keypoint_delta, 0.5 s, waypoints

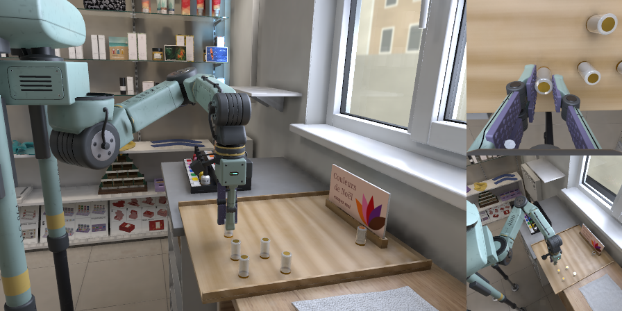R -3 333 705, 0 100 0, 22 0 -98, 19. Base. Camera 402, 1 25 97, 100 -2 0

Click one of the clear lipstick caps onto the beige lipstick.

R492440588502500492499500508 B500500500
